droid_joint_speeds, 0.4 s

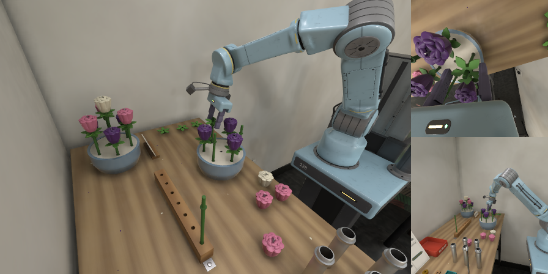R joints -13 42 -68 103 37 70 96, 519 -255 163, 23 -4 -97, -18 -98 0, 52. Torso joints 503. Base. Camera 870 260 482, -45 -71 -54, -85 52 3

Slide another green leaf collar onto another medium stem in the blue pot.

[0.00, -0.01, 0.00, -0.01, -0.02, 0.01, 0.00, 0.12, 0.000, 0.000, 0.000, 0.000]
